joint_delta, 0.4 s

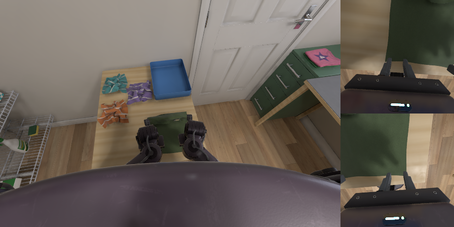R joints -10 14 -41 109 56 -94 -20, 319 -105 812, 0 0 -100, 11 -99 0, 34. L joints -5 15 -52 107 67 -95 -7, 304 74 812, 0 0 -100, 11 -99 0, 32. Torso joints 816. Base. Camera 119 -3 1509, 49 -2 -87, -4 -100 0

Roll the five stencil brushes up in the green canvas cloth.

R460475522488496546477500 L447469540485496555460500 B500500500
